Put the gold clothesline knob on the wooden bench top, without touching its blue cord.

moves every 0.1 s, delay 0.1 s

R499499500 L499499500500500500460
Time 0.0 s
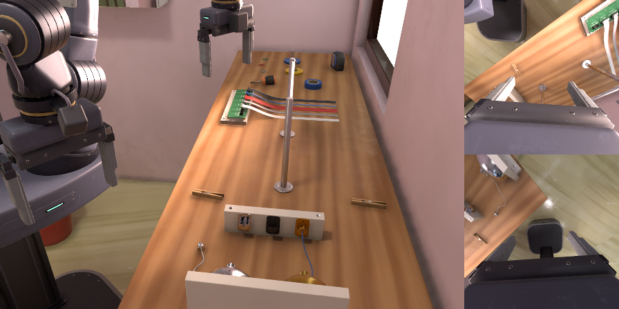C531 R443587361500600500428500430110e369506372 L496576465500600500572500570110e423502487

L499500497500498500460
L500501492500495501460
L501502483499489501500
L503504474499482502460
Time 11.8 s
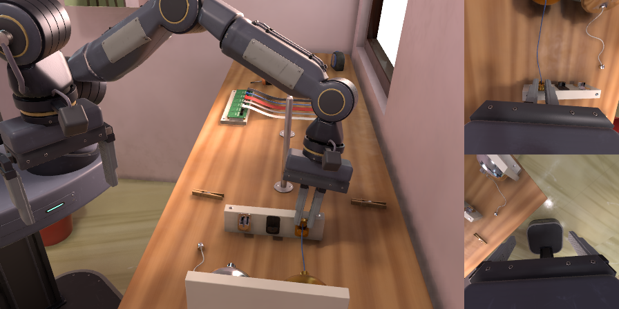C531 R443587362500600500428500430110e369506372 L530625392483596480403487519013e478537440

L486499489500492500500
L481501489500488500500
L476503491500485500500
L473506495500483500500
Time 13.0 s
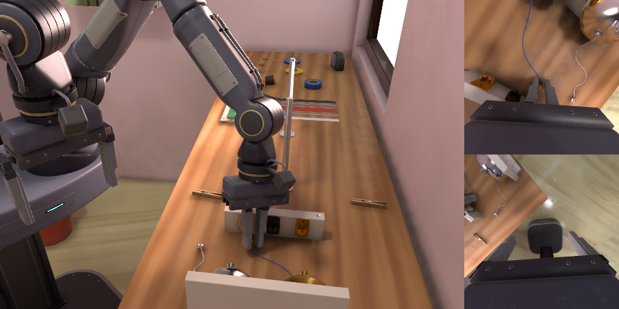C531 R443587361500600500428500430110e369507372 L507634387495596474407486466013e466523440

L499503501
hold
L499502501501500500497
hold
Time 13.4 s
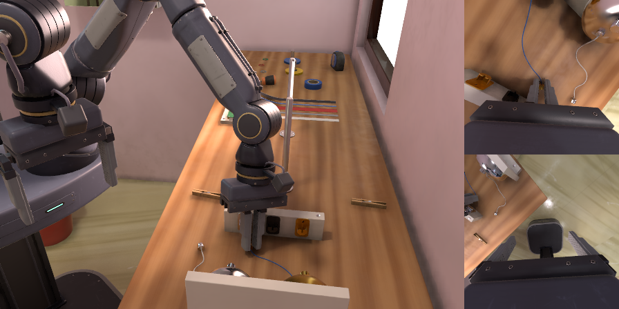C531 R443587361500600500428500430110e369507372 L507635387496596473407486465011e466524440

hold
L499502500500500500507
hold
hold
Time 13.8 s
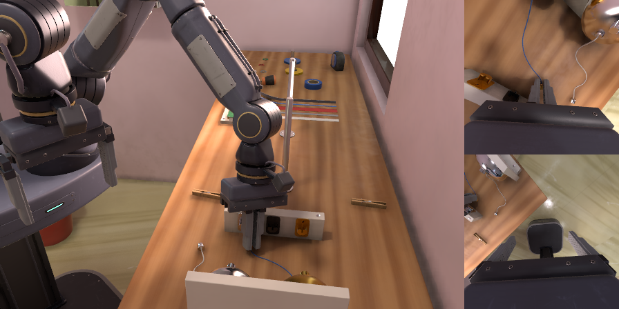C531 R443587361500600500428500430110e369507372 L507634387496596474407486465006e466523439

hold
hold
L499499500500500500500
hold
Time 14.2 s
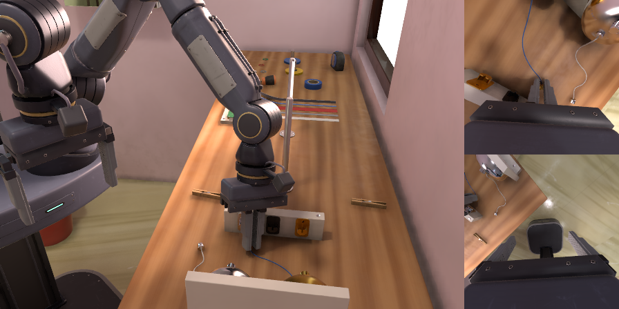C531 R443587361500600500428500430110e369507372 L507634387496596474408486465008e466524439

hold
hold
hold
L500497501500500500518
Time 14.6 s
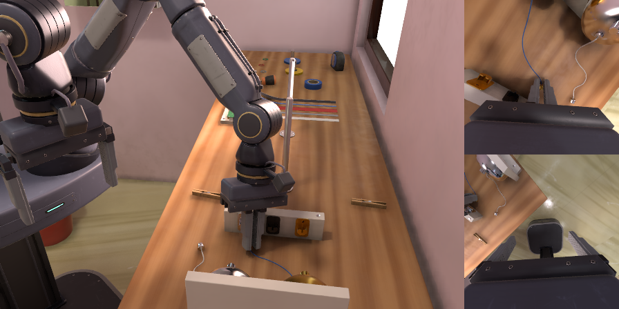C531 R443587361500600500428500430110e369507372 L507634387496596474408486464008e466523439

L500494501
L499487500
L498481500
L498475500
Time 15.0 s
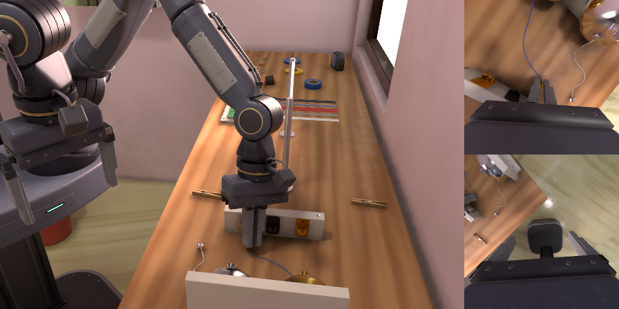C531 R443587361500600500428500430110e369507372 L507631387496596474408486464011e465522440

L499470500
L499465500
L499465500
L499469500
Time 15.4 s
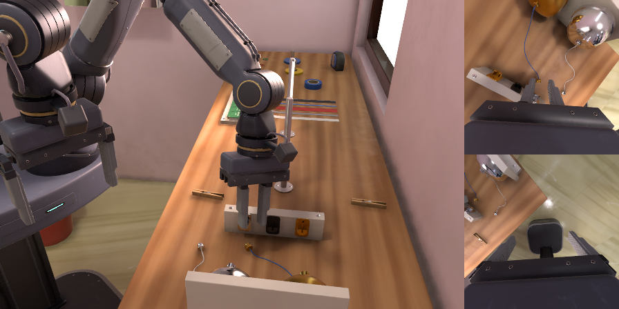C531 R443587361500600500428500430110e369507372 L507619387496596474408486465026e460517443

L499478500
L499488500
hold
hold
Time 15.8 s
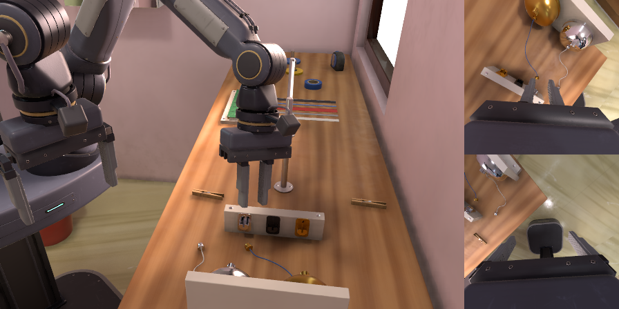C531 R443587361500600500428500430110e369507372 L507609387496596474408486464026e456514446

hold
hold
hold
hold
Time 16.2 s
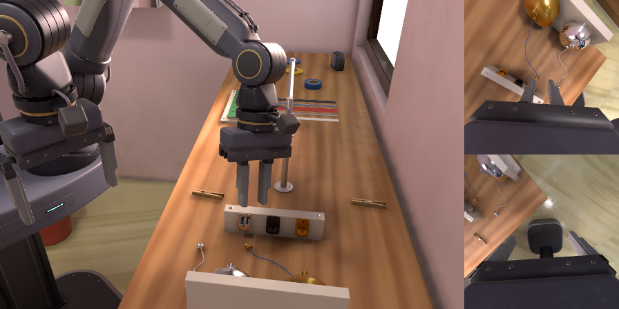C531 R443587361500600500428500430110e369507372 L507609387496596474408486464026e456514446

hold
hold
hold
hold
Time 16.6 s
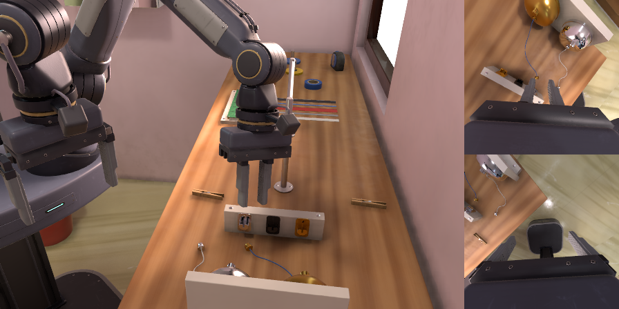C531 R443587361500600500428500430110e369507372 L507609387495596474408486464026e456514446

done
